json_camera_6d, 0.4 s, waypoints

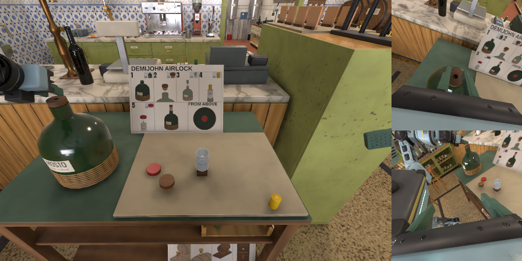R 204 35 159, -88 24 41, 30 -39 87, 110. L -384 -102 463, -11 3 99, 99 -9 12, 27. Head 15 36. Camera 480, 0 -81 -59
{"right": {"position": [0.204, 0.035, 0.159], "rotation": [-0.368, -0.887, -0.277, 0.296, -0.395, 0.870], "gripper": 0.110}, "left": {"position": [-0.384, -0.102, 0.463], "rotation": [-0.096, -0.995, 0.021, 0.989, -0.093, 0.116], "gripper": 0.027}, "head": [0.263, 0.626]}

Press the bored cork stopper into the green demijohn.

{"right": {"position": [0.204, 0.035, 0.159], "rotation": [-0.368, -0.887, -0.277, 0.296, -0.395, 0.870], "gripper": 0.110}, "left": {"position": [-0.384, -0.096, 0.467], "rotation": [-0.096, -0.995, 0.030, 0.989, -0.092, 0.117], "gripper": 0.026}, "head": [0.264, 0.627]}
